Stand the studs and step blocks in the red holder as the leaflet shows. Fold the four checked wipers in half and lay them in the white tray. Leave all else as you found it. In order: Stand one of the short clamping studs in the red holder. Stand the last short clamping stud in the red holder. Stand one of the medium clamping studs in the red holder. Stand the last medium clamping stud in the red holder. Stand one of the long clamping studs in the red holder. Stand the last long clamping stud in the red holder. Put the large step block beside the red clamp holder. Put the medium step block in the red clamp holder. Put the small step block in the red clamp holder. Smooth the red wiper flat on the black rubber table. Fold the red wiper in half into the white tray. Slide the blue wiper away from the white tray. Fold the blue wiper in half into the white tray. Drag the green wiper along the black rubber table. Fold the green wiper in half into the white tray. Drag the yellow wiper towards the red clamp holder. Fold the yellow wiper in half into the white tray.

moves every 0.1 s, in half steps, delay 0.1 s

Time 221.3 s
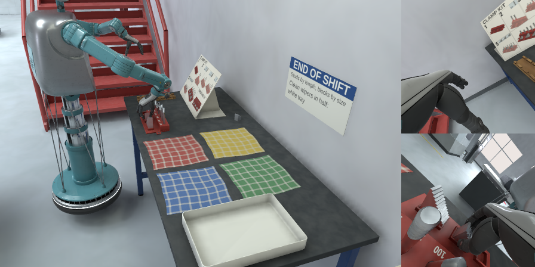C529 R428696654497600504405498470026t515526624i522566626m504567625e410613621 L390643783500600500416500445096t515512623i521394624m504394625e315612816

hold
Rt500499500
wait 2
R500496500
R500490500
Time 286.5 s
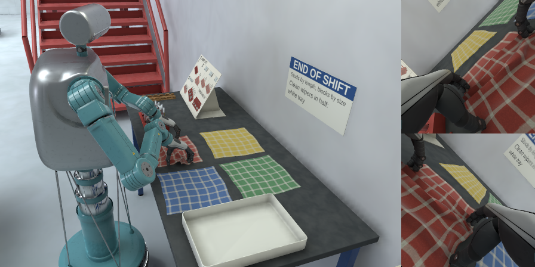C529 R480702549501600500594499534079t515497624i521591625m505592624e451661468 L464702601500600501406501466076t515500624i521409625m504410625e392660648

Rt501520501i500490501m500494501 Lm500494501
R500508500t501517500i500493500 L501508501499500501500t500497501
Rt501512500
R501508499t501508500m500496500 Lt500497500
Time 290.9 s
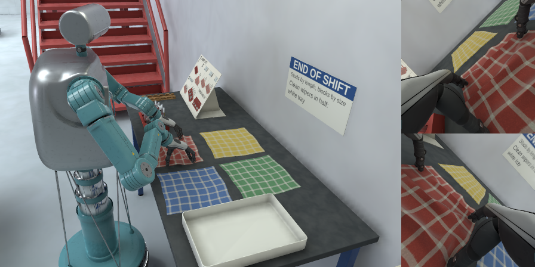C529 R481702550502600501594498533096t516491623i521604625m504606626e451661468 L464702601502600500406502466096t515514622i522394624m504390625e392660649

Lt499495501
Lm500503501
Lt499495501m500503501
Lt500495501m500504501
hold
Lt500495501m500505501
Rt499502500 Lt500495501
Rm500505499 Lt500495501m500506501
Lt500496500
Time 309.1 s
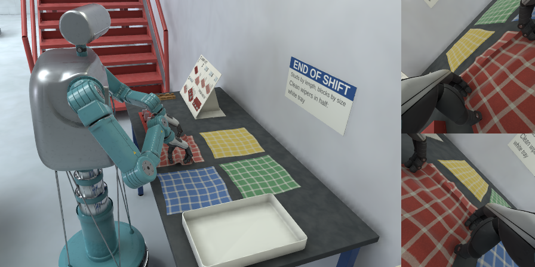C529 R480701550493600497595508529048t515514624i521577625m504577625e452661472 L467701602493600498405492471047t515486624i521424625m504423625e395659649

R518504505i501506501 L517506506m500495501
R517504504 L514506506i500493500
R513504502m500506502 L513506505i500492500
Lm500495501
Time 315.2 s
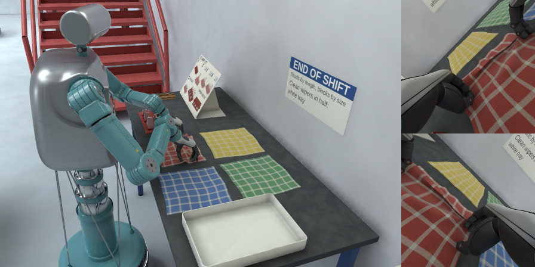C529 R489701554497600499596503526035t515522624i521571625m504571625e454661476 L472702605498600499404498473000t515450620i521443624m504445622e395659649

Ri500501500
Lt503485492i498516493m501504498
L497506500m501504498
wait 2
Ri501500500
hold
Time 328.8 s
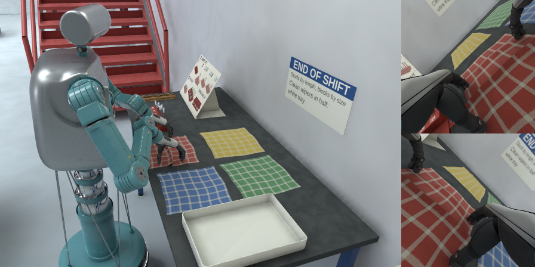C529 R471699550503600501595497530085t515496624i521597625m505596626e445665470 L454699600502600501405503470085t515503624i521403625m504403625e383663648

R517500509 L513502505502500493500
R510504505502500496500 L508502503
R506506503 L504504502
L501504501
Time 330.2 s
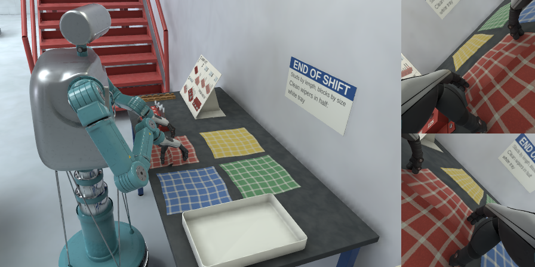C529 R474701552506600502595494530085t515496624i521597625m505596626e444666470 L457701601505600502405506470085t515503624i521403625m504403625e382663648

R500504500 L500504500
R497504500 L497506500
R493504498 L493506498
R486504497 L489506497
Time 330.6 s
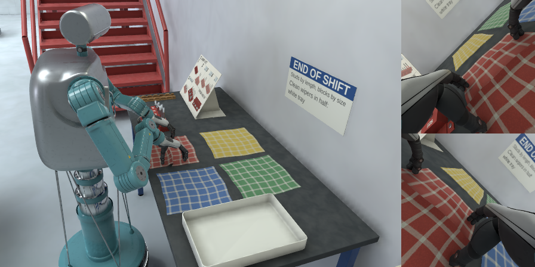C529 R474701552506600502595494530085t515497625i521597625m505596626e444666470 L456701601505600502405506470085t515503624i521403625m504403625e382663648

R480504493 L485504495
R478506493 L480506493t501503499
R478506493 L479506495t501505499
R476506492t501495499 L479506495t501508499
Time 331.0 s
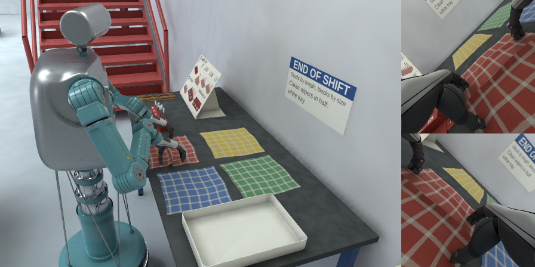C529 R471701551506600502595493530081t515501625i521597625m505596626e443666469 L454701600505600501405506470079t515497625i521403625m504403625e381663648

R476506492t501493499 L479506495t501509499
R476506492t501492499 L479506495t501510499
R478506493t501491498 L482506495
R482506495t500491498 L485506495t501509498
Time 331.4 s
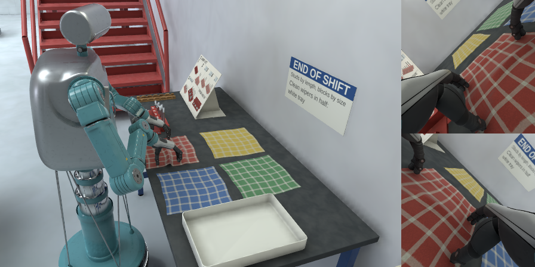C529 R467701549506600502595494530082t515500625i521597625m505596626e441667468 L451701599505600501405506470083t515501625i521403625m504403625e379664648

R487506495 L489506497
Rt500492499
Lt501507499
Lt500506499
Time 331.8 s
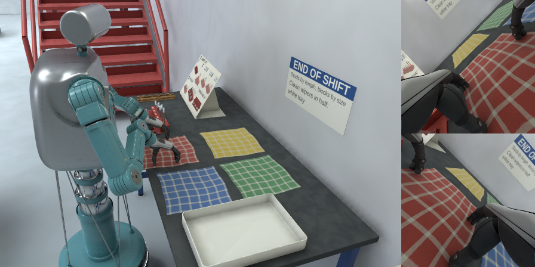C529 R465701549506600502595494530088t515494624i521597625m505596626e440667468 L449702599505600502405506470088t516506624i521403625m504403625e378664648

hold
Rt500497499
R497502500 L497502500t500502500
R499498499t500498499 L499498501
R503494500t500499499 L501494501t500501500
R507490502t500501500 L506492503
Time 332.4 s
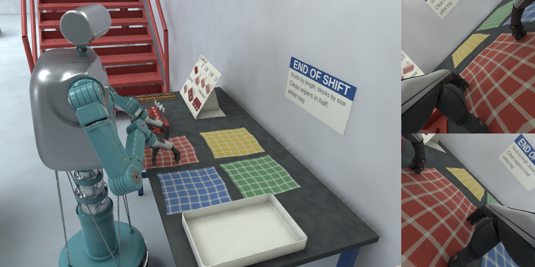C529 R465701549506600502595494530089t515493624i521597625m505596626e440667468 L449701599505600502405505470089t516507624i521403625m504403625e378664648

R513492505t500503501 L514492503t500497500
R520494507t500503501 L521494505500500497500t499496500
R525498507501500499500t500503501 L525496507
R525498507 L527498508501502499500
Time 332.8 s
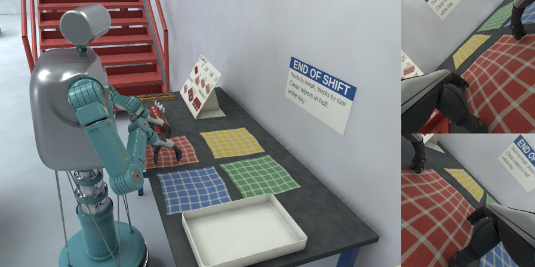C529 R468700549506600502595494530087t515495624i521597625m505596626e441667469 L452700599506600502405506470087t516505624i521403625m504403625e379664648

R525498507 L528498507501502499500
R527498508 L528498507
R527500508 L527498508
R525500507500500497500 L525500507
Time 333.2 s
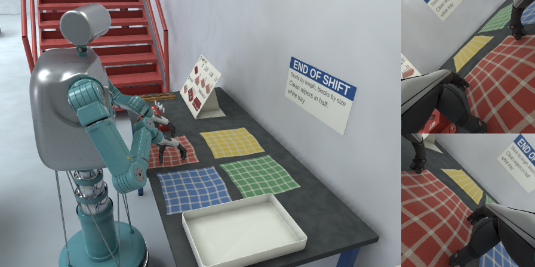C529 R474699551507600502595493530085t515497625i521597625m505596626e444666470 L458699601507600502405507471086t515504624i521403625m504403625e383663647

R521502505 L522502507500500497500
R514502503 L515502505
R507504502 L506504503
R503504500 L503504500
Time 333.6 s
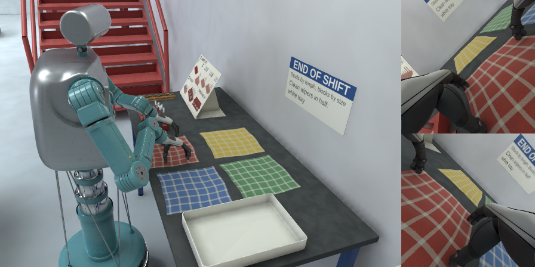C529 R477700552508600502595492530085t515497625i521597625m505596626e445666471 L462700602508600503405508471086t515504624i521403625m504403625e385663647

L500504500
hold
hold
R500502500 L499502499
R500504500 L500504500
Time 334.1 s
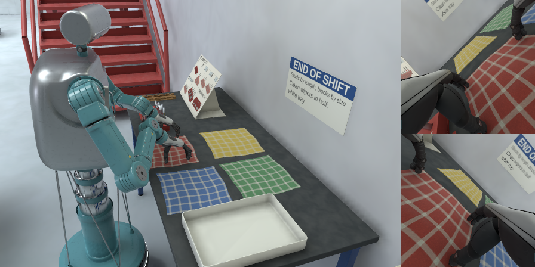C529 R478700552508600502595492530085t515497625i521597625m505596626e445666471 L462700602508600502405508471086t515504624i521403625m504403625e384663647

R500504500 L500506500
R500504500 L500506500
R500506500 L500506500
R500506500 L500506500
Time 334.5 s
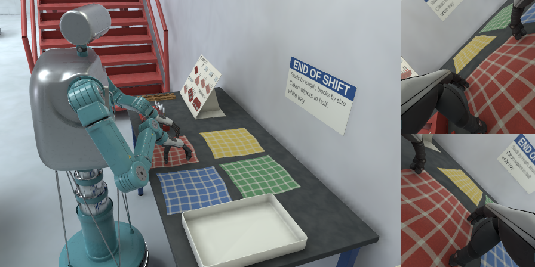C529 R478701552508600502595492530085t515497625i521597625m505596626e444666471 L462701602508600502405508471086t515504624i521403625m504403625e384663647

R501506501 L501506501t501499501
hold
R504504502 L504504502
R507504502 L508504503
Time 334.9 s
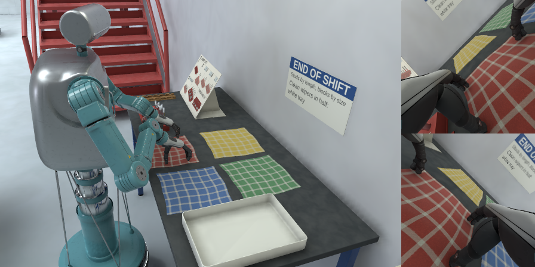C529 R478701553507600502595492530086t515496624i521597625m505596626e444666471 L463701602508600502405508471086t515504624i521403625m504403625e385663647

R511504503t501502500 L511504503
R514502503 L513502505t501496501
R517502504t501505501 L515502505t501494501
R515502505t501506501 L517502506t501493501
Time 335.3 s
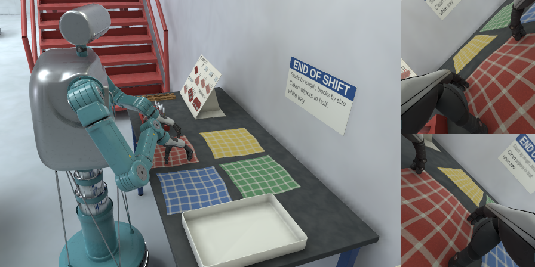C529 R480701553507600502595493530089t515493624i521597625m505596626e445666472 L464701603507600502405507471089t515508624i521403625m504403625e386663647

R514502503 L515502505t501492501
R515502505t501507501 L515502505t501491501
R515502505t500507501 L515502505
R515504505t500508501 L517504506t501492502
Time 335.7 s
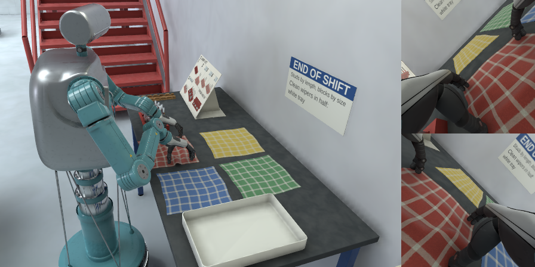C529 R483701554507600502595493530088t515494624i521597625m505596626e447665473 L467701604507600502405507471087t515505624i521403625m504403625e387663646

R514502503 L515504505t501492502
R513502502t500509502 L513502505
R510504502 L510502505t501490502
Lt500490501
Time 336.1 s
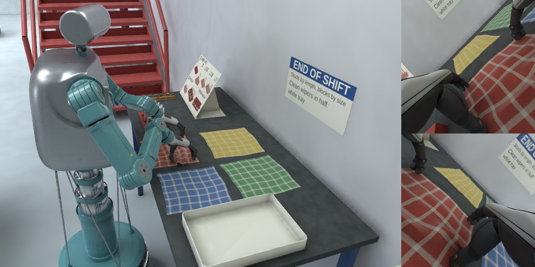C529 R485701554507600502595493530086t515496624i521597625m505596626e447665474 L469701604507600502405507471087t515505624i521403625m504403625e389663646

Rt500508501 Lt500491501
R503504500
Rt500508501
Rt500508501
R503500500 L503500500
R500494500 L501494501
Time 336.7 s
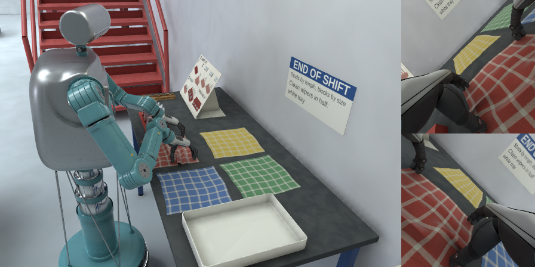C529 R485701555507600502595493530085t515497624i521597625m505596626e447665474 L469701604507600502405507471084t515502625i521403625m504403625e389663646

R496486498 L497484500
R489478497t500498500 L490476498t500501500
R478474493t500494499 L478474493t499506499
R464478490 L465480491t499507499
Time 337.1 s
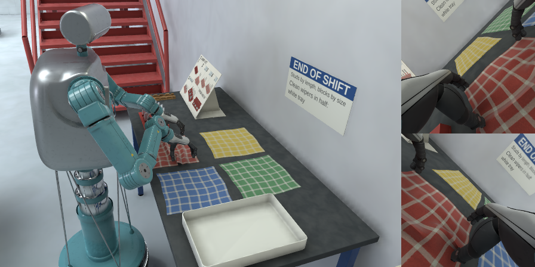C529 R484698554508600502595492530080t515502625i521597625m505596626e447665474 L468698604508600502405508471079t516497625i521403625m504403625e389662647

R448486485 L448486488
R438492483t500498500 L437492484
R434498482e477508483 L433498483t500501500e464502506
R437502482499500501500 L434504484501498501500e464502506
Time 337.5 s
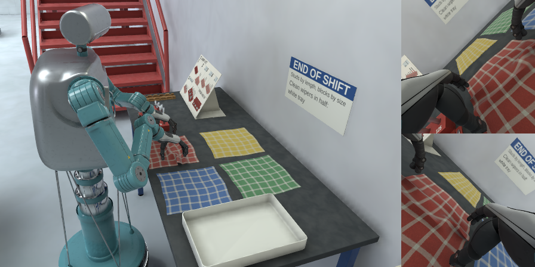C529 R472695551508600503595492530085t515497624i521597625m505596626e444666471 L457695601508600502405509471085t515503625i521403625m504403625e383663648

R447510484 L444510486
R457516485 L455516490
R469520490 L469520490
R480520493 L480520493
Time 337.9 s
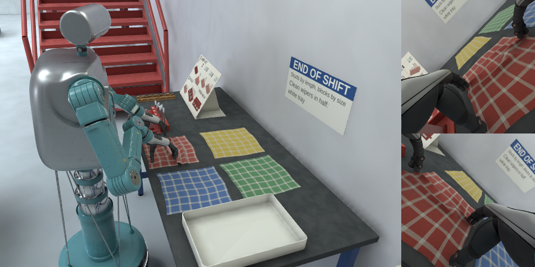C529 R462697548507600502595492530085t515497625i521597625m505596626e438668468 L446697599508600503405508470085t515503625i521403625m504403625e376664648

R489518497 L489518497
R494512497 L494512500
hold
hold
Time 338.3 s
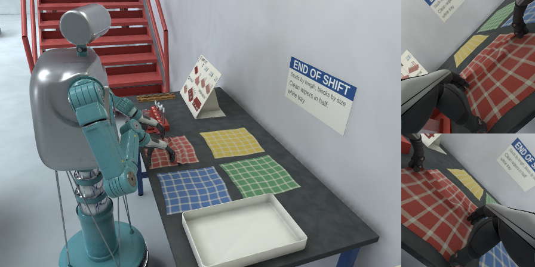C529 R460700547507600502595492530085t515497625i521597625m505596626e436668466 L444700598508600503405508470085t515503625i521403625m504403625e373664648

R500500500
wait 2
L499500499
R497500500500500497500 L499500499500500497500
R497502500502500496500 L496500498502500496500
R496502498503500494500 L496500498502500496500
R496502498502500496500 L497500500502500496500
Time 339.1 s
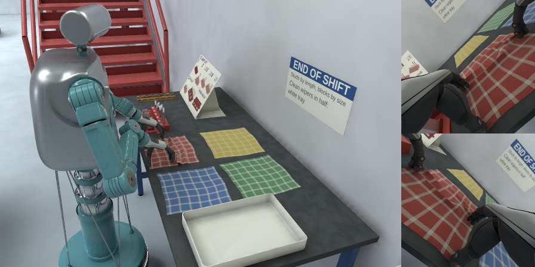C529 R459700547509600502595491530085t515497625i521597625m505596626e435668466 L443700598509600503405510470085t515503625i521403625m504403625e372664648

R497500500500500497500
hold
hold
L499502499
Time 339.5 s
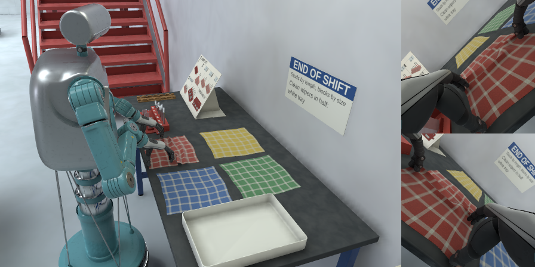C529 R459700547511599503595488530085t515497625i521597625m505596626e435668465 L443700598511599504405512470085t515503625i521403625m504403625e371664648

R500502500
R500504500 L500504500
R501506499 L501506501
hold
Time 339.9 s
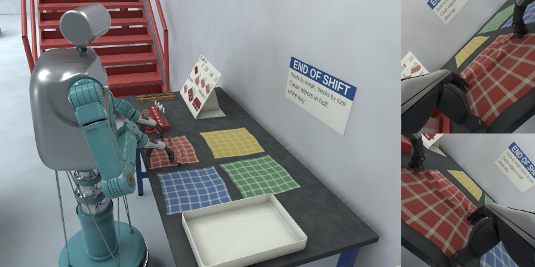C529 R459701547511599503595488530085t515497625i521597625m505596626e434668465 L443701598511599504405512470085t515504625i521403625m504403625e371664648

L500506500
Lt501500500
R500504500 L500504500
hold
R504504502 L503504500
R507502502 L506502503t501499500
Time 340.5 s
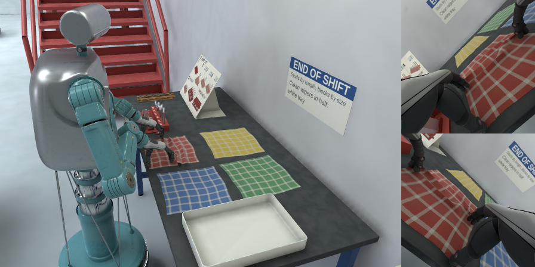C529 R459701547510599503595489530085t515497625i521597625m505596626e435668465 L443701598510599504405511470086t514504624i521403625m504403625e371664648

R511502503 L510502505t502499500
R514502503 L513502505
R515502505t501503500 L517502504500500497500t501496500
R515502505t501504500 L518502505
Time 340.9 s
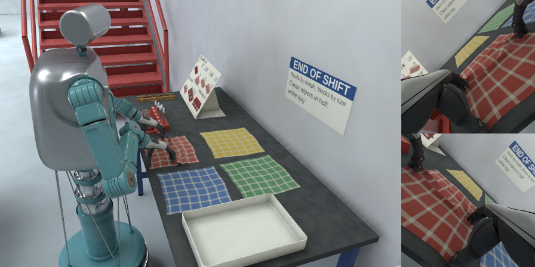C529 R461701547511599503595489530088t515494624i521597625m505596626e435668466 L444701598510599504405511470088t515506624i521403625m504403625e372664648

R515502505t501505500 L517502506t501495501
R515502505t500505501 L517502506t501495501
R517502504t500505501 L517502506
R517502504 L515502505t500494501
